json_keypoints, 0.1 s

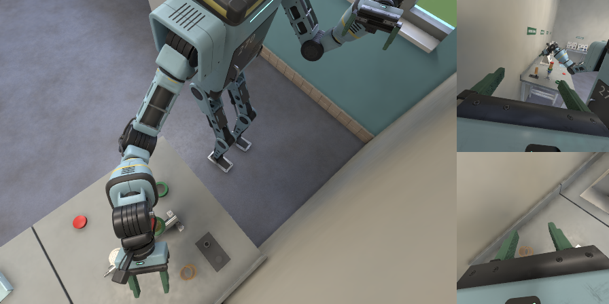R 339 -798 243, 51 -51 -69, -71 -71 0, 61. L 413 81 431, 7 -100 -7, -99 -6 -9, 110. Base. Camera 443 -631 941, -23 33 -92, 80 60 1
{"right": {"points": [277.8, -736.0, 325.4, 368.1, -768.9, 242.8, 310.6, -826.5, 243.0]}, "left": {"points": [405.2, 200.9, 439.5, 348.6, 77.5, 425.3, 477.9, 85.4, 436.8]}, "base": [0.0, 0.0, 0.000]}

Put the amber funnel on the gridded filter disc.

{"right": {"points": [287.3, -699.5, 290.9, 378.0, -731.5, 208.5, 320.8, -789.4, 208.1]}, "left": {"points": [404.7, 201.0, 440.1, 348.1, 77.6, 425.9, 477.3, 85.5, 437.6]}, "base": [0.0, -0.1, 0.000]}
